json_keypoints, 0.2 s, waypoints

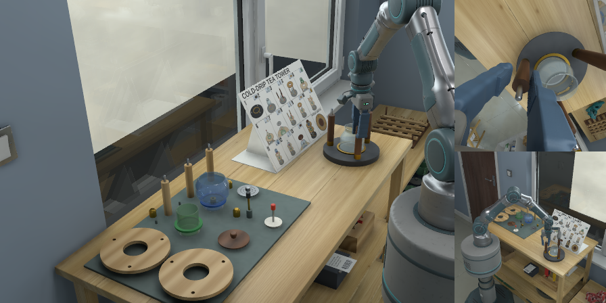R 443 -409 122, 0 -1 -100, 66 -75 0, 31. Base. Camera -190 1222 946, 52 -72 -46, -82 -57 -4
{"arm": {"points": [442.6, -408.1, 242.0, 426.0, -389.7, 121.9, 459.5, -427.7, 122.1]}, "base": [0.0, 0.0, 0.000]}

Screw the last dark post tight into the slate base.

{"arm": {"points": [446.3, -402.3, 242.5, 422.6, -394.5, 122.4, 470.7, -410.7, 122.6]}}
